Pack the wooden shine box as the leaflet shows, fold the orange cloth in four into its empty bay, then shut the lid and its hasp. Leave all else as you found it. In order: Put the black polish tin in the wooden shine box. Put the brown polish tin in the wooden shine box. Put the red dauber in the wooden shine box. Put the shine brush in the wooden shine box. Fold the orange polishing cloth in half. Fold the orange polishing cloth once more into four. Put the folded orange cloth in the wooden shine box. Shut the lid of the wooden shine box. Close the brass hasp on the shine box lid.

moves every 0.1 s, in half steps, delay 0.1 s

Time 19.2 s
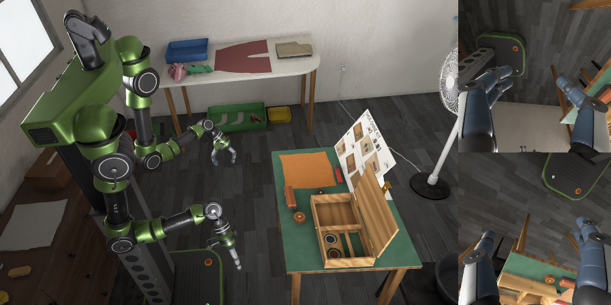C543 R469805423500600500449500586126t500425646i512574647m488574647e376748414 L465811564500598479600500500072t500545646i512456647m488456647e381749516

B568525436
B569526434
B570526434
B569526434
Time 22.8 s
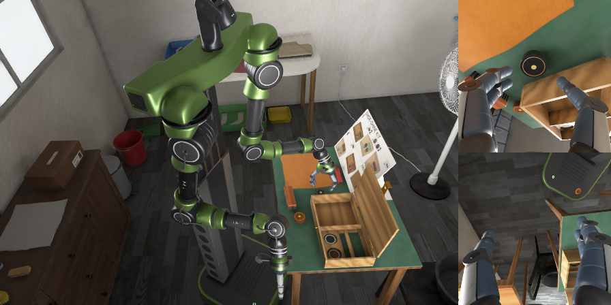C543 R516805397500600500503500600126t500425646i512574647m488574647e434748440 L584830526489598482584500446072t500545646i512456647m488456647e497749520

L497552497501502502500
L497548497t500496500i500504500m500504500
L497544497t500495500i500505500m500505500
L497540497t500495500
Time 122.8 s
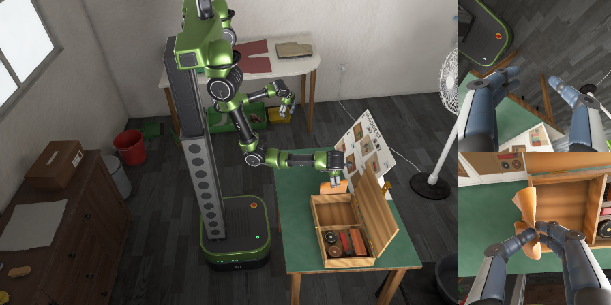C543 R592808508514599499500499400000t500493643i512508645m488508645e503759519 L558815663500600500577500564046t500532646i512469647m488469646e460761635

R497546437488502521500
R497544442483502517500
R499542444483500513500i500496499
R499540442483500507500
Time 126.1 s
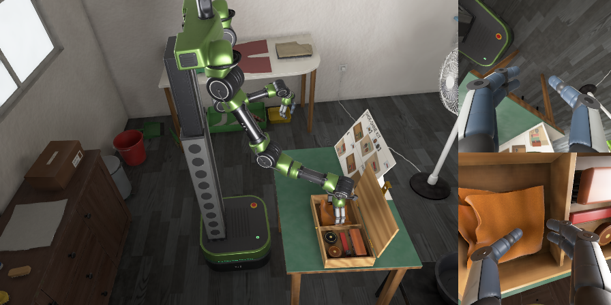C543 R592833479501597476500476403040t500471646i512528647m488528646e515753511 L558815663500600500577500564046t500532646i512469647m488469646e460761635

R495400507536498481500
R494400504540498478500
R495426502529498483500
R496458501
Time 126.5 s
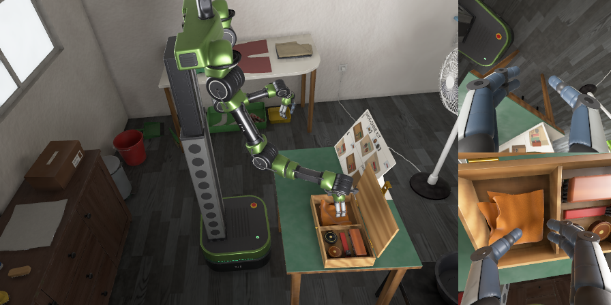C543 R592819481510599492500492400040t500471646i512528647m488528646e511755509 L558815663500600500577500564046t500532646i512469647m488469646e460761635

R497482501508498496500
hold
hold
hold
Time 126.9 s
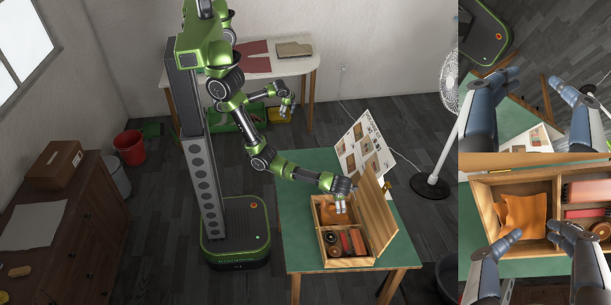C543 R592814481515599500500499400040t500471646i512528647m488528646e510755508 L558815663500600500577500564046t500532646i512469647m488469646e460761635

R518454496495524507500
R541408491493546514500
R563368489491566520500
R574358490492572523500
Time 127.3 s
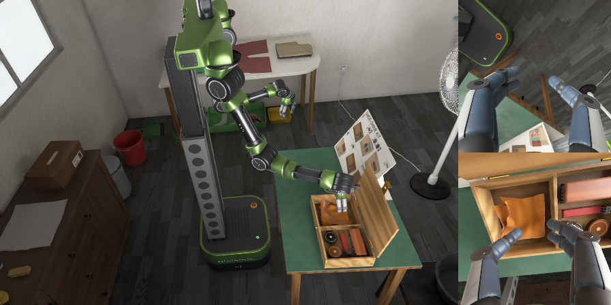C543 R593811480513599498495499400040t500471646i512528647m488528646e511754508 L558815663500600500577500564046t500532646i512469647m488469646e460761635

R579354492495572521500
R580354495497568520500
R580354495498566518500
R581356493499568515500
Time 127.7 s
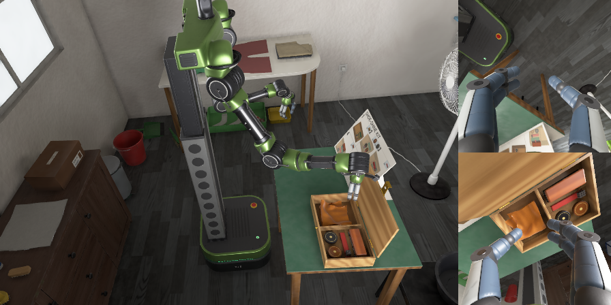C543 R606787478497600491455491411040t500471646i512528647m488528646e524747505 L558815663500600500577500564046t500532646i512469647m488469646e460761635

R585360488499574508500
R587372482500582500500
R586400473500592494500
R577432464500598487500
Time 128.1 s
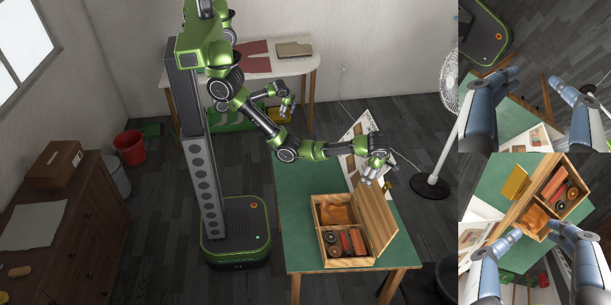C543 R619765476487599494425487435040t500471646i512528647m488528646e538736501 L558815663500600500577500564046t500532646i512469647m488469646e460761635

R562478456499600485500
R544516454497594484500
R523550464496570488500
R504568478497542490500
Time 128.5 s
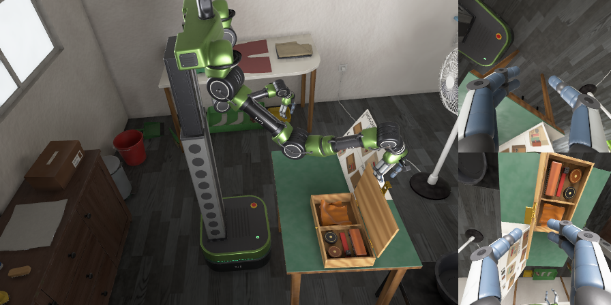C543 R630757471491600500403491476040t500471646i512528647m488528646e543730499 L558815663500600500577500564046t500532646i512469647m488469646e460761635

R490580492496518492500
R482586498498506493500
R478588501498502493500
R478584501498500493500
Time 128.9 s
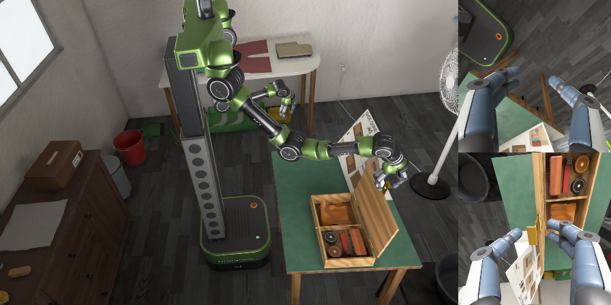C543 R631769467496600500400496500040t500471646i512528647m488528646e539735501 L558815663500600500577500564046t500532646i512469647m488469646e460761635

R485562501
R491534501499500496500
hold
hold
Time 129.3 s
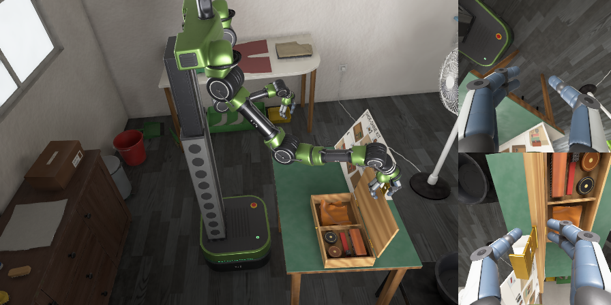C543 R629780467499600500400499500040t500471646i512528647m488528646e534740503 L558815663500600500577500564046t500532646i512469647m488469646e460761635

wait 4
R497498503
hold
hold
hold
R463494502499500485500
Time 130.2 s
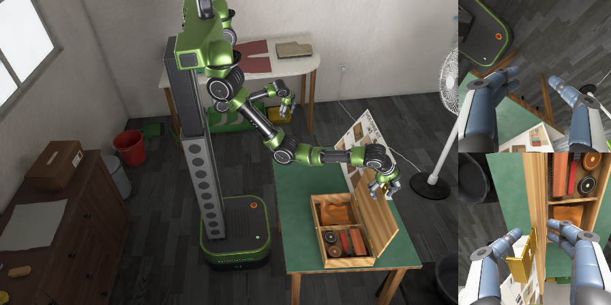C543 R629781468500600500400500500040t500471646i512528647m488528646e533740503 L558815663500600500577500564046t500532646i512469647m488469646e460761635

R430492501501500468500
R397494502501500456500
R385496502501500449500
R380504502499500449500
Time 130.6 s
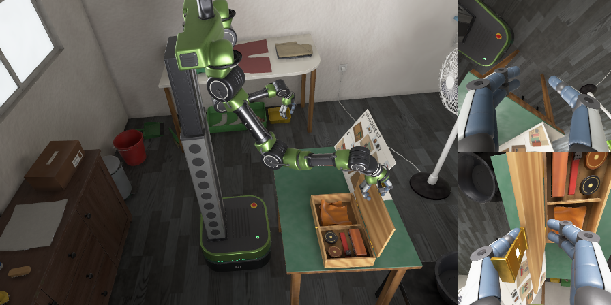C543 R620780467516599500401516500040t500471646i512528647m488528646e522748505 L558815663500600500577500564046t500532646i512469647m488469646e460761635

R383514501499500449500
R387526502500500451500
R389536501500500453500
R391544502501500456500
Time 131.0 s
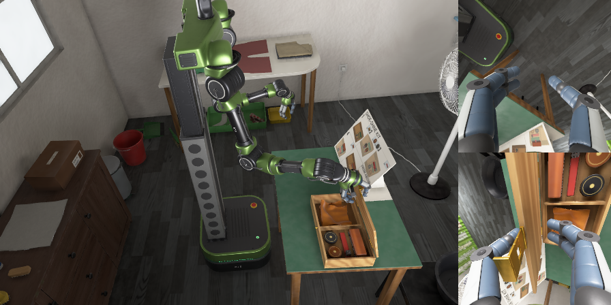C543 R602783468541591500409541500040t500471646i512528647m488528646e497759515 L558815663500600500577500564046t500532646i512469647m488469646e460761635

R394552500500500458500
R396558501500500460500
R400564501499502461500
R403566499499502466500
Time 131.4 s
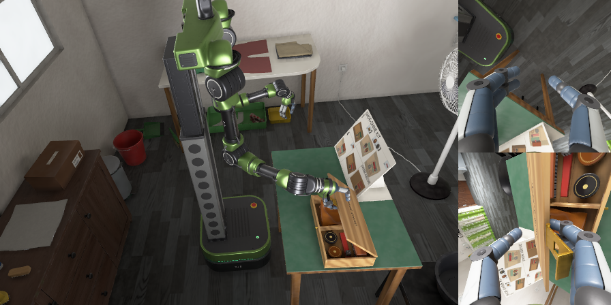C543 R586791468561579500421561499041t500471646i512529647m488529647e479762527 L558815663500600500577500564046t500532646i512469647m488469646e460761635

R406568501500502470500i500499499m500499500
R411570500501502473500
R417574500500500477500i500498499
R428582500500500481500m500498500
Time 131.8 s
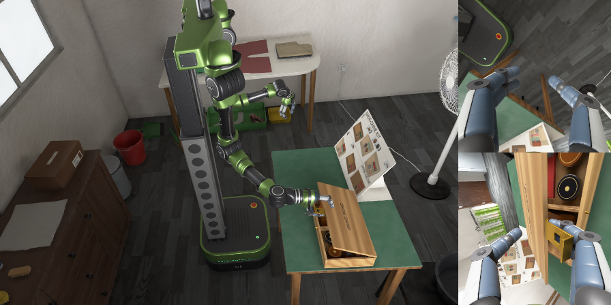C543 R574800468572569500431572500041t500471646i512529647m488529647e471762537 L558815663500600500577500564046t500532646i512469647m488469646e460761635

R439586499498500487500
R455582501499500491500
R468572501
R480560502i500498500
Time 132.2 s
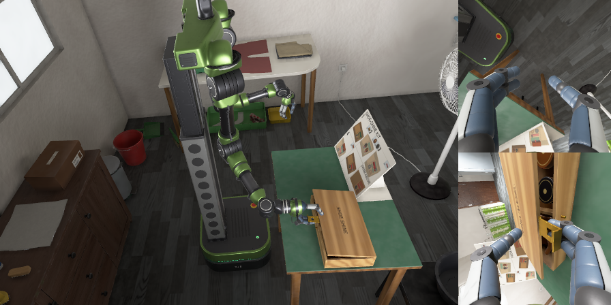C543 R563815468578562500438578500040t500471646i512528646m488528647e472761539 L558815663500600500577500564046t500532646i512469647m488469646e460761635

R485552501
R483544500501500503500
R477538500501500504500
R468532499499500508500
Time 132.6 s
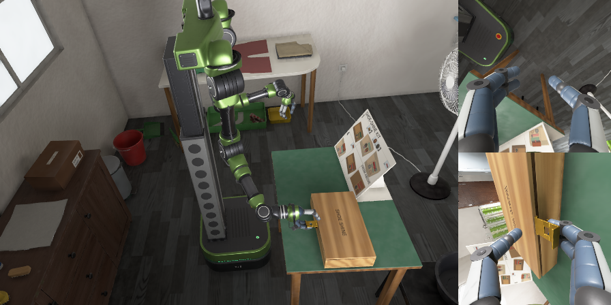C543 R561823468579562500438579500040t500471646i512528647m488528647e474762537 L558815663500600500577500564046t500532646i512469647m488469646e460761635

R461528501499500510500i500499500
R461528501500500511500i500501500
R465528502500500511500m500501500
R478532501500500513500
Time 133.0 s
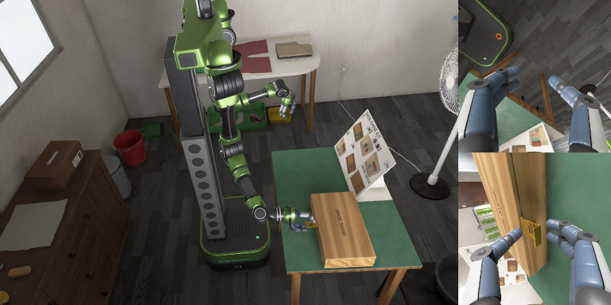C543 R555828468576565500435576500039t500471646i512527646m488527647e474762537 L558815663500600500577500564046t500532646i512469647m488469646e460761635

R496536501500500513500
R513536498500500511500
R525532500
R523522500
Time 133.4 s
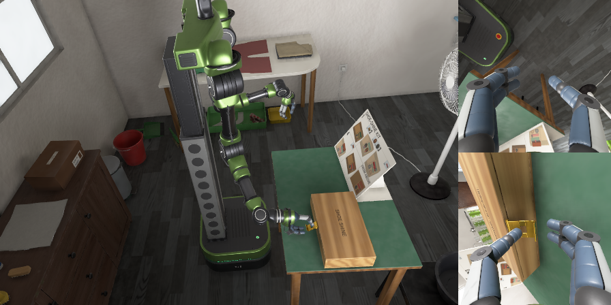C543 R554833468572570500430572500040t500471645i512528646m488528647e475762536 L558815663500600500577500564046t500532646i512469647m488469646e460761635

hold
hold
hold
hold
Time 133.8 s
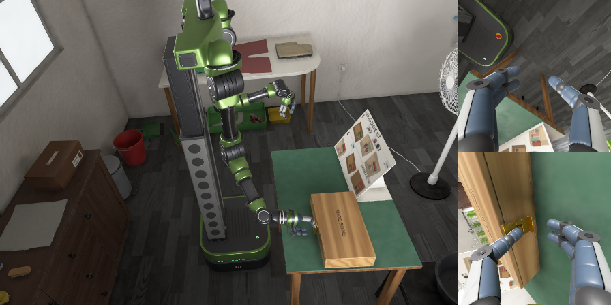C543 R557836468571571500429571500039t500472645i512528646m488528647e475762534 L558815663500600500577500564046t500532646i512469647m488469646e460761635

R485486501500500511500
R470472500499500521500t500495500i500504500m500504500
R460448500500500530500t500489500i500510500m500510500
R457426502500500536500
R460406500500500540500
